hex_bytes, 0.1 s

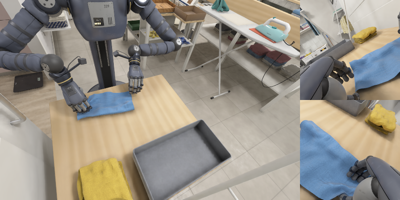R -243 566 410, 13 96 26, 51 16 -85, 41, tips 15 19 124, 21 74 125, 4 75 125, -12 76 121, -27 77 109. L -40 560 513, -7 88 -48, -24 45 86, 35, tips 15 -22 124, 21 -72 125, 4 -71 126, -12 -72 121, -28 -74 110. Base. Camera 1389, 9 77 63, 99 -12 0

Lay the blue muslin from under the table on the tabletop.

7FF7E27B47FF7DD7AD93B8008008008008008008008008008008008008008008007EB81B7B17C1803833A44800800800800800800800800800800800800800800800800800800
